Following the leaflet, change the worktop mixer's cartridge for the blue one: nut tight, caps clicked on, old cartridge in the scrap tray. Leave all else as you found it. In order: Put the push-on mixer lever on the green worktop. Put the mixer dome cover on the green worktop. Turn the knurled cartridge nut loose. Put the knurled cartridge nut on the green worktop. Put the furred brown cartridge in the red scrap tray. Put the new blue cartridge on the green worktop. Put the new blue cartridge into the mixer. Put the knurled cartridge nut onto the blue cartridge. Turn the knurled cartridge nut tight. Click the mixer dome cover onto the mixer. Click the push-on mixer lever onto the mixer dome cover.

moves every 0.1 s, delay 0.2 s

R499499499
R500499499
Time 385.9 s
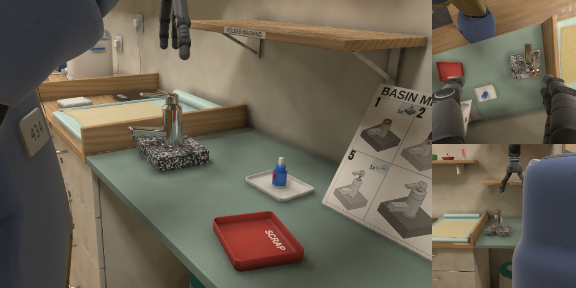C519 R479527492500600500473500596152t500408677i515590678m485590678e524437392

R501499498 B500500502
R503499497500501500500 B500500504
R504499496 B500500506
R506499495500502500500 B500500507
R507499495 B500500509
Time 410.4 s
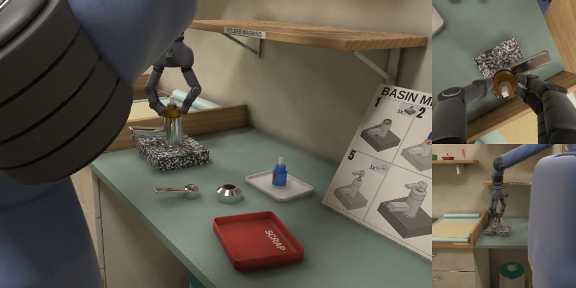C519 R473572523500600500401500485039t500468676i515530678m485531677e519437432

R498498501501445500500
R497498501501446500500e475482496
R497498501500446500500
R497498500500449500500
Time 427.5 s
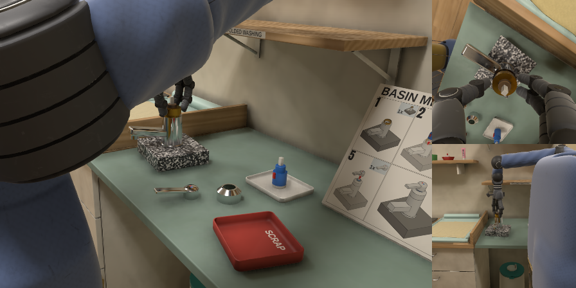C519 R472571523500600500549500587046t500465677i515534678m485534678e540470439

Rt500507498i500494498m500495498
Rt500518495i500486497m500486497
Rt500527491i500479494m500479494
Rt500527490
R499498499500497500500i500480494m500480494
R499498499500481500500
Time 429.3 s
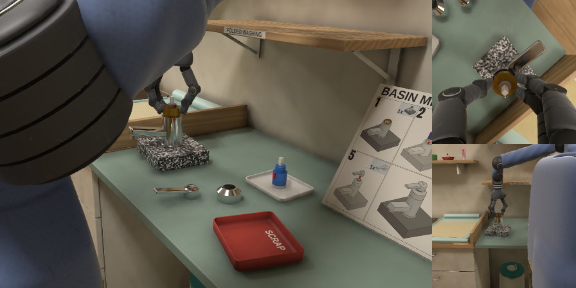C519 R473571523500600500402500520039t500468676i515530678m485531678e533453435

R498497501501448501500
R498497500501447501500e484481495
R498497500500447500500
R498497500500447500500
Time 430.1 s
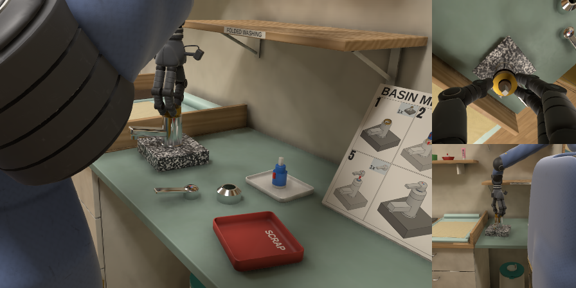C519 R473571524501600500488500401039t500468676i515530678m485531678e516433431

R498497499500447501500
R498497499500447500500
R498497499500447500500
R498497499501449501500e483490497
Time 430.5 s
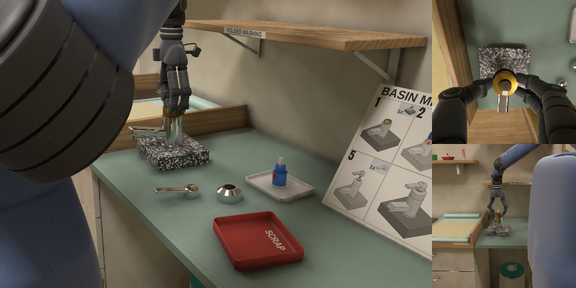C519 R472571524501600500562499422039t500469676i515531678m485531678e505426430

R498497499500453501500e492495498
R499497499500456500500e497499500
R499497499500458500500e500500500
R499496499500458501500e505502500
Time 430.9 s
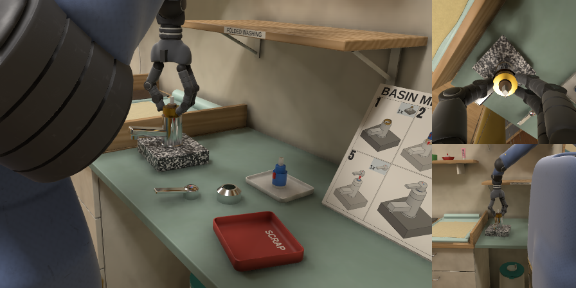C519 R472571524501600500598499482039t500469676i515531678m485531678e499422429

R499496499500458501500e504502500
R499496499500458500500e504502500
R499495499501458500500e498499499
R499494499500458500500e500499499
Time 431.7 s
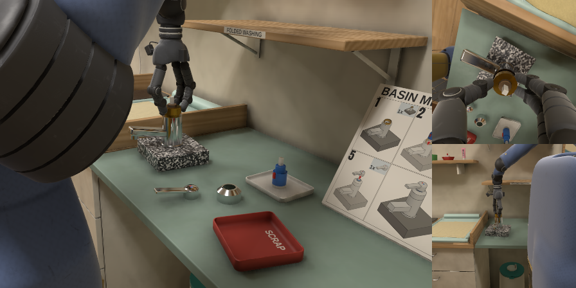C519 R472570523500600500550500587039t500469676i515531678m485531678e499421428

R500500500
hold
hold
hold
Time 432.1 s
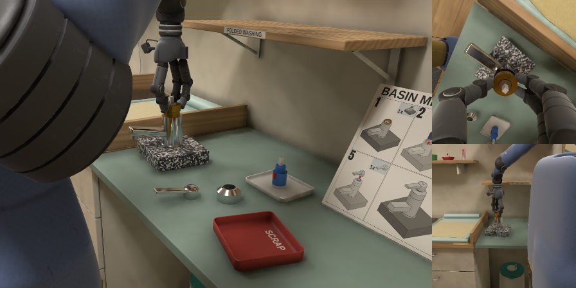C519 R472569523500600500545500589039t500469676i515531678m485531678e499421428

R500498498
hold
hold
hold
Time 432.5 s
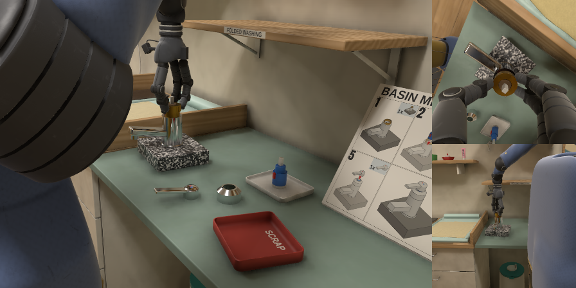C519 R473569523500600500545500589039t500469676i515531678m485531678e499421428

R499488499500510500500
R498476499500520500500
R498468499500526500500
R498468497500528500500
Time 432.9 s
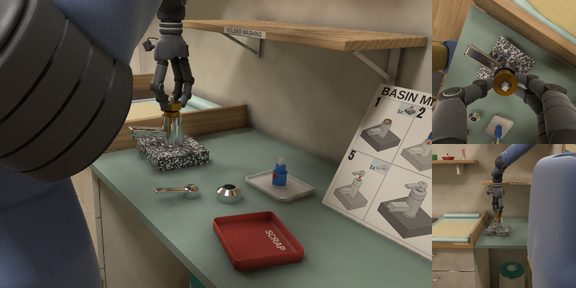C519 R472565523500600500558500582039t500469676i515531678m485531678e501420426

R497474488500530500500
R495484475500533500500
R493498460499537500500
R491509451499541500500
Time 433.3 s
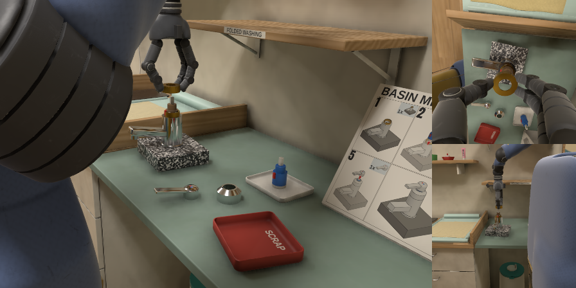C519 R471554518500600501588500548039t500469676i515531678m485531678e508417419

R491521450499542500500e535512494
R491530455499542500500
R491538459499543500500
R492543464499544499500
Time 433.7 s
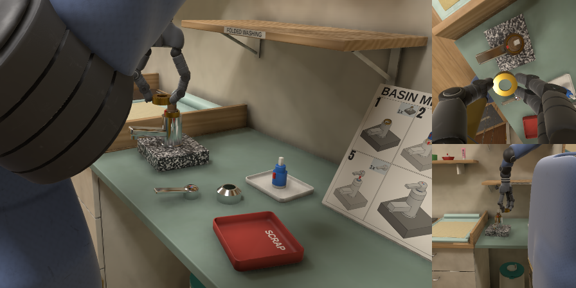C519 R467562498500600501599500488039t500469676i515531678m485531678e523421415

R493547469499544499500e522535518
R495553480500545500500e519541524
R497557490500544500500e516547529
R499552496499531500500e510544527
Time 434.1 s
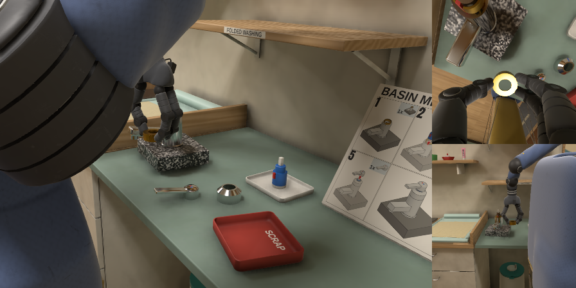C519 R465583485500600500571500430039t500469676i515531678m485531678e533436422

R498543499500515500500e504535521
R498529500
R498517499
R499508499500500499500
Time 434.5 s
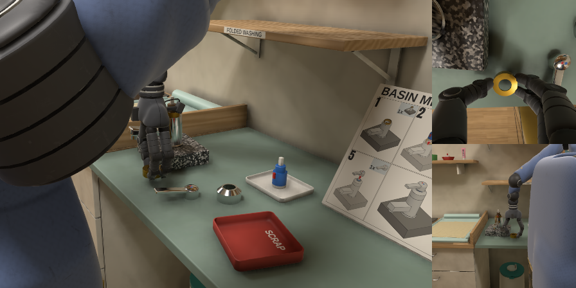C519 R464602484500600500547500412039t500469676i515531678m485531678e536451431

hold
R499500500500500500500
hold
Rt500520493i500483495m500483495
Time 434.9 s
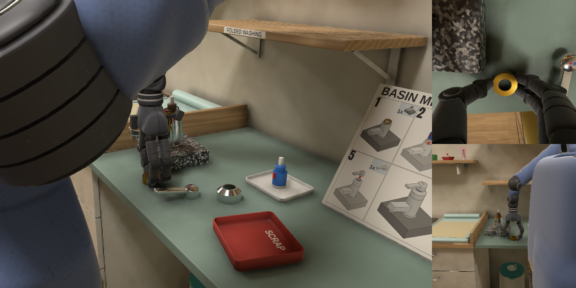C519 R464604484500600500547500412039t500469676i515530678m485531678e536452433

Rt500508498i500493499m500493499
R499499500t500499500i500501500m500501500
Rt500498500i500502500m500502500
R499499500t500498500i500503500m500503500
Rt500497500i500504500m500504500
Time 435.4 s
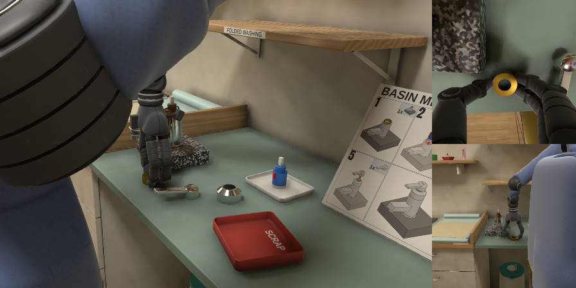C519 R464604484500600500547500412043t500466676i515532678m485533678e536452432

R499498500t500494500i500508500m500507500
R499490500i500508500
R499480500500502500500i500504500m500503500
R498474499500513500500
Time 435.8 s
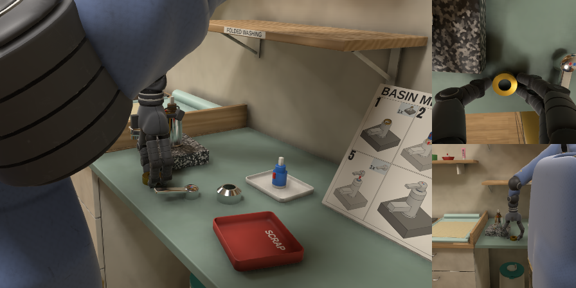C519 R464603484500600500547500412055t500461676i515538678m485539678e536452432

R498474500500525500500e506491490
R499472501500534500500e507492490
R499469502500539500500e508493489
R500467504499542499500e508494490
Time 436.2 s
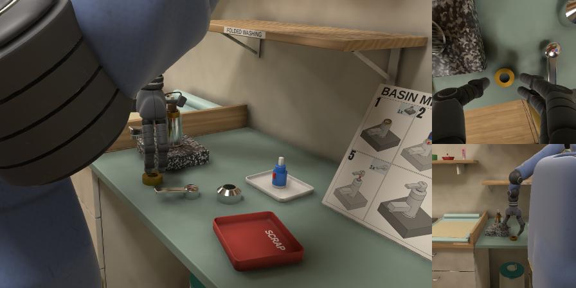C519 R464591484500600500517500401057t500460676i515540678m485539678e539447427

R500466506499544499500e507495491
R500466510500547500500e505496492
R501466514500550500500e504497494
R502465519499552499500e502498497
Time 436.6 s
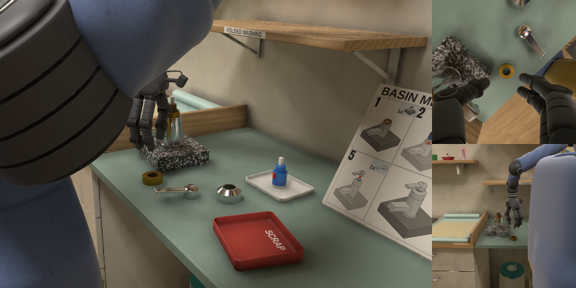C519 R465577487500600500453500412057t500460676i515540678m485539678e541444422

R502465523499553499500e499499500
R503466526500555499500e498500502
R504468527500555499500e497502505
R504476530500555500500e495507510
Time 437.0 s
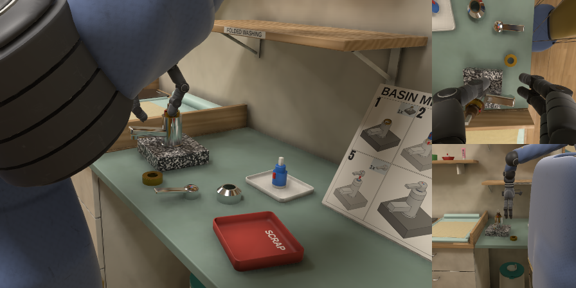C519 R467562496500600500404500472057t500460676i515540678m485539678e541443421

R505484534500555500500e492512515
R506493537500554499500e490516519
R505498539500551499500e483507518
R504501534500544499500e474489511
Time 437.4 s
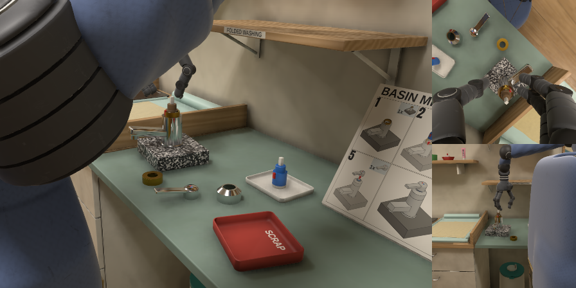C519 R470555508499600500409500542057t500460676i515540678m485539678e540445424

R504500527501535499500e477488507
R502499516501522499500e489498505
R501500506501509500500
hold
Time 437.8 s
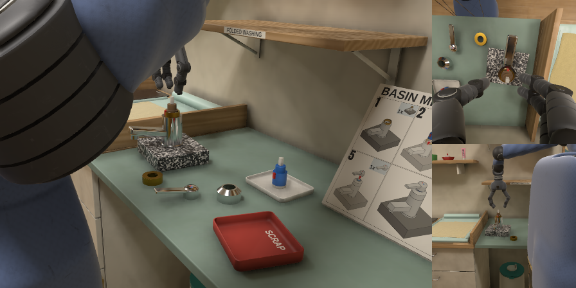C519 R473555522500600499451501587057t500460676i515540678m485539678e530444431

hold
hold
hold
hold
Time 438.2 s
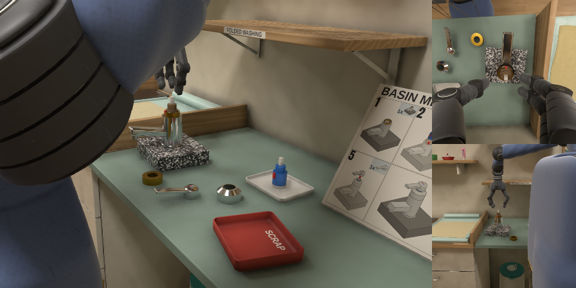C519 R473555522500600500453500588057t500460676i515540678m485539678e531444431

R498499500
hold
hold
R499515499t500501500i500498500m500498500
R499530499t500505500i500495500m500495500
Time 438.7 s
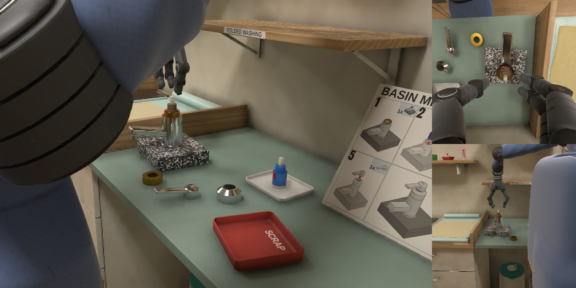C519 R473555523500600500453500588057t500460676i515540678m485539678e531444431

R499532500
R499521500t500505500i500495500m500495500e502512507
R498510499t500505500i500495500m500495500
R498502499t500505500i500495500m500495500
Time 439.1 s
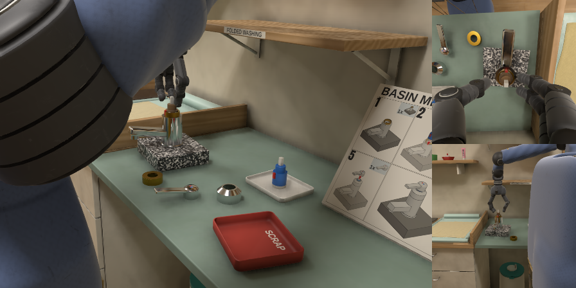C519 R473565522500600500452500588050t500463676i515536678m485536678e533450434

Rt500504500i500495500m500495500
Rt500504500i500495500m500495500
Rt500504500i500495500m500495500
Rt500504500i500495500m500495500
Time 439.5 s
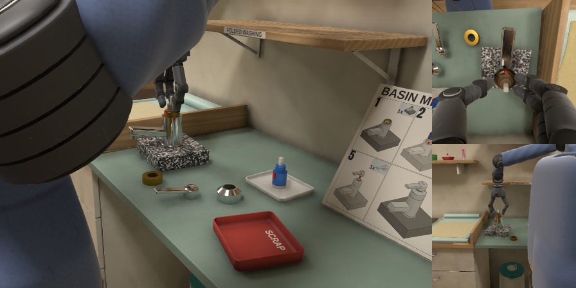C519 R473568522500600500452500588037t500469676i515530678m485529678e533451434

Rt500504500i500495500m500495500
Rt500504500i500495500m500495500
Rt500504500i500495500m500495500
Rt500504500i500495500m500495500
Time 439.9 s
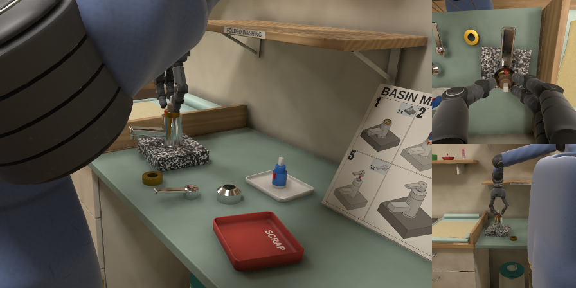C519 R473568523500600500452500588027t500474676i515524678m485524678e533451434

Rt500504500i500495500m500495500
Rt500504500i500495500m500499500
Rt500504500i500495500
Rt500502499i500498499m500497499
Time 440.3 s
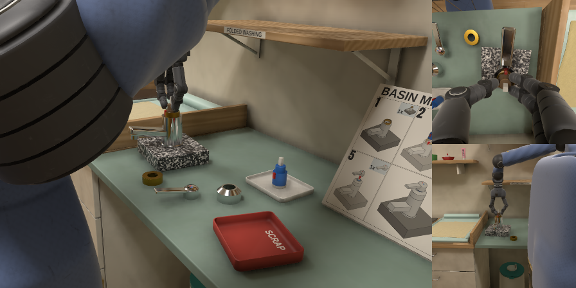C519 R473568523500600500452500588017t500479676i515518678m485520679e533451434

Rt500506498i500495498m500492498
Rt500509496i500492497m500490497
hold
Rt500510496m500491497
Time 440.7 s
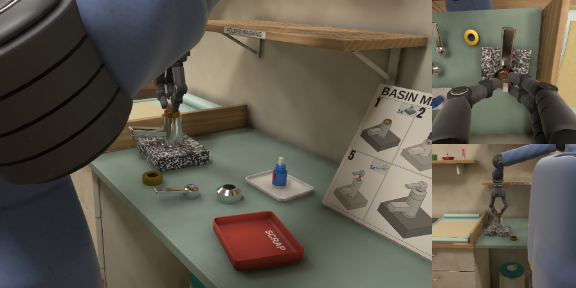C519 R473568523500600500452500588014t500480676i515516678m485518678e533451434

hold
Rt500509497
R500499499
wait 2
R500488499t500511496i500491497m500490497
R500476499t500513495i500490496m500488496
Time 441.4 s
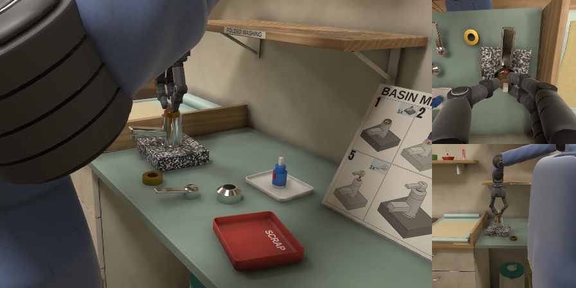C519 R473568523500600500452500588013t500481676i515516678m485518678e533451434

R500467497i500489496
R502467493t500509497i500493497m500491497e492473486
R509477480e499469477
R517490466t500510496e518480472
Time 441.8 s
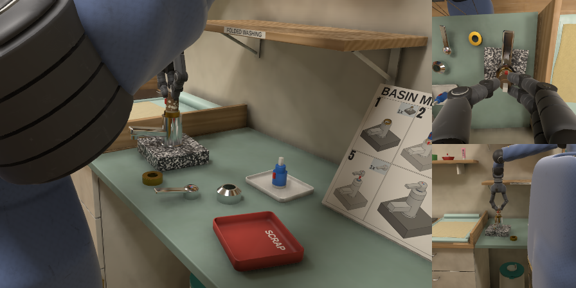C519 R474557521500600500453500588013t500481676i515516678m485518678e532443430

R525502453500499500500t500509496e537494467
R531508445t500511496i500492497e544500463
R532512442499499500500m500490497e545503461
R530513442t500513495i500490497m500489496e543505461
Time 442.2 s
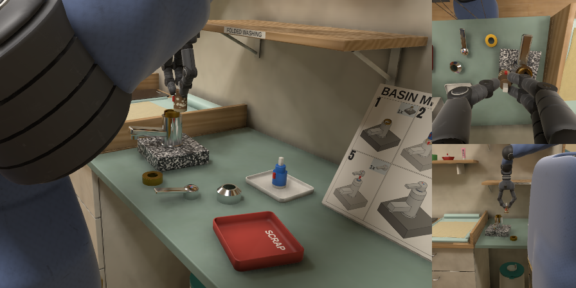C519 R483556503501600501452499588013t500481676i515516678m485518678e544438414

R529515442499499500500i500490496m500488495e542507459
R529516443e539508458
R530515443499499500500m500488496e537508456
R531515443e535509454
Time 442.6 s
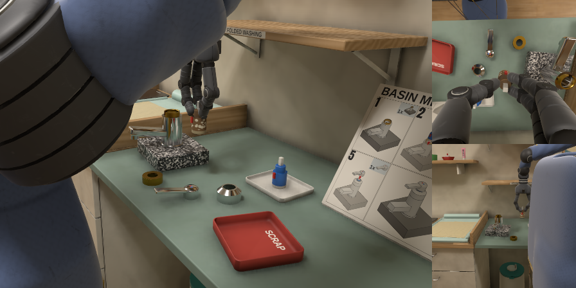C519 R496563477500600501451499587012t500481676i515515678m485517678e561440395

R530515443e533511453
R529516443498499500500e531513451
R530515444e530513448
R530515444499499500500e528514445
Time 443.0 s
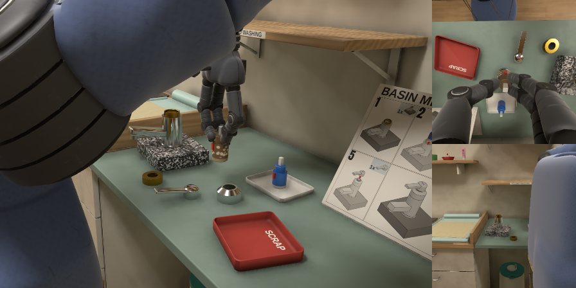C519 R509570452500600501450499586012t500481676i515515678m485517678e575444374

R529515444e526516443
R527515448e522518445
R520517461499499499500
R512520476
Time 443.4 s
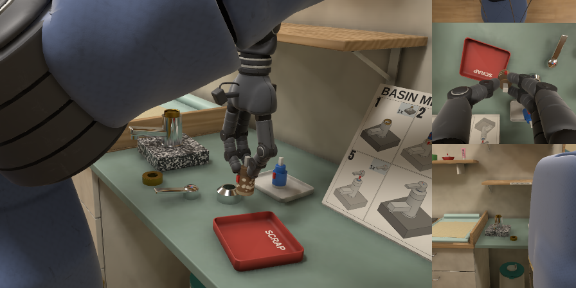C519 R521577428500600501449499586012t500481676i515515678m485517678e585450349

R504527490
R500533498
R499527500t500512495i500492497m500490496
R499517500t500514495i500491497m500489496e508520504
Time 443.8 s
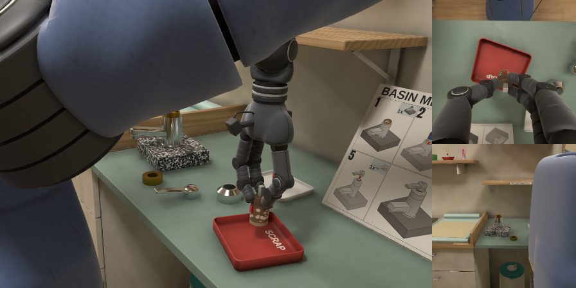C519 R525589422500600500448500585012t500481676i515515678m485517678e590459347

R498507499e506514499
Rt500509497i500493498m500492498
Rt500510496i500492497m500491497
Rt500512495i500491496m500490496
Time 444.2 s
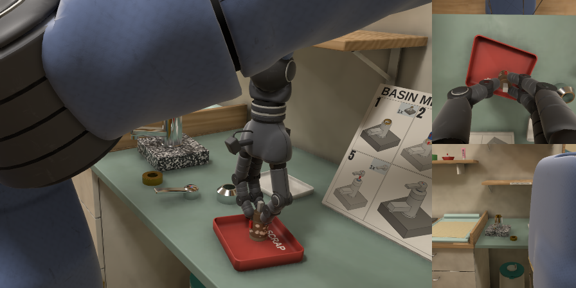C519 R525593421500600500448500586012t500481676i515515678m485517678e591464348

Rt500510496i500493497m500492497
R498500500t500503499i500498499m500497499
R498499500t500499500i500501500m500501500
Rt500498500i500502500m500502500
R499499500t500497500i500504500m500504500
Rt500496500i500505500m500505500
R498496500t500488501i500516501m500514501
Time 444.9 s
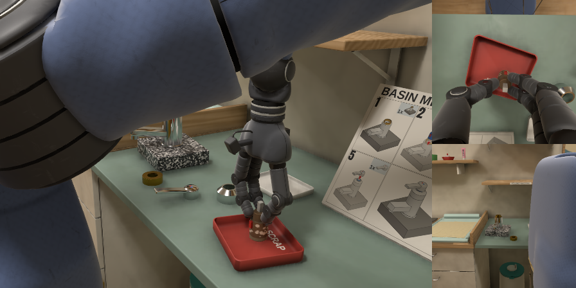C519 R525593422500600500448500585016t500478676i515517677m485518677e591464348

R498486500t500481500i500524500m500523500
R498474500t500482500i500522500m500519500
R499466502501500498500i500512500
R499466508503499496500m500504500e490476492
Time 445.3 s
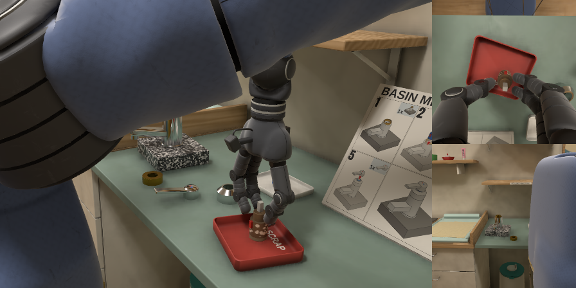C519 R525589422500600500448500585049t500463677i515535678m485536678e590460346

R500475524505499493500e488478511
R502485541506499491500e486484531
R504491554506499490500e484488543
R505492560508498488500e482488548
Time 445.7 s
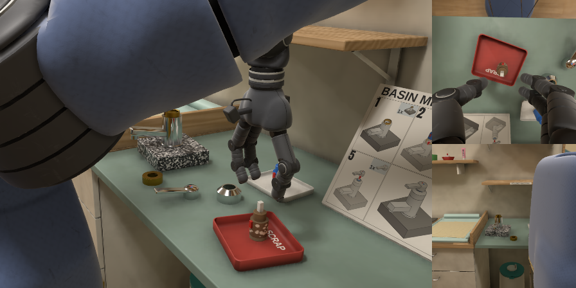C519 R526577428508600506447499585064t500456676i515543678m485542678e585451352

R505493561509498488500e479490549
R505494560509498488500
R506499557508498488500
R508506551507498490500e484506542
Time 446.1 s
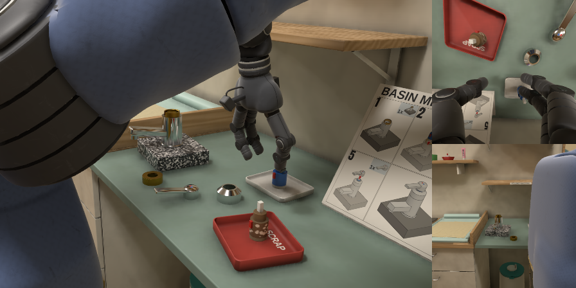C519 R530575454523596515445500584064t500456676i515543678m485542678e576446373

R510516537506499493500e493513530
R510521521e502518517
R506515508
hold
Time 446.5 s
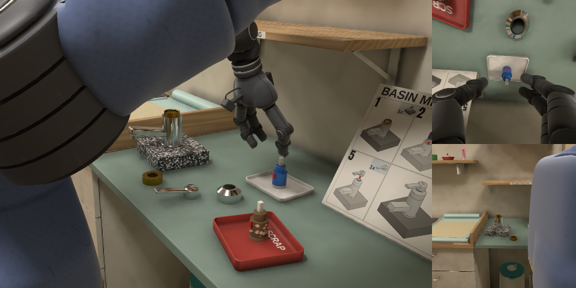C519 R534579473534591523444501583064t500456676i515543678m485542678e573450387

R498500499501500499500
hold
hold
hold
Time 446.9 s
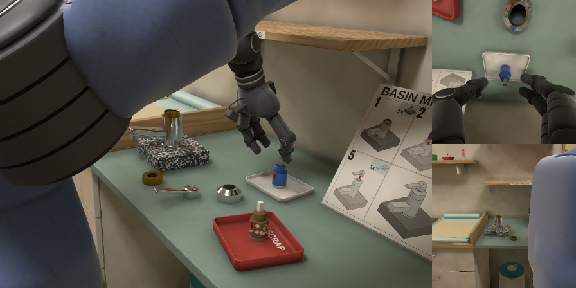C519 R536582474535591524444500583064t500456676i515543678m485542678e573451388

hold
R504513504t500505500i500495500m500495500
R509527508
R512533510t500505500i500495500
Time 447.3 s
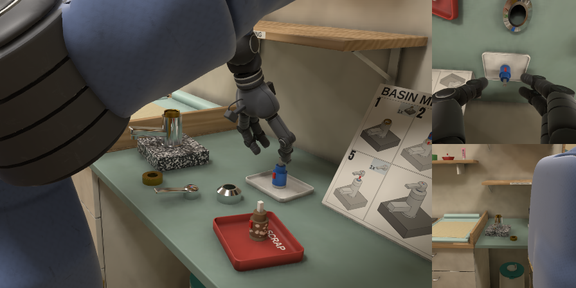C519 R536582474535591524444500583064t500456676i515543678m485542678e574452389

R511530509t500505500i500495500m500495500e508524508
R508524507t500505500i500495500m500495500e506519506
R505516505t500505500i500495500e505515503
R502508502t500505500i500495500m500495500
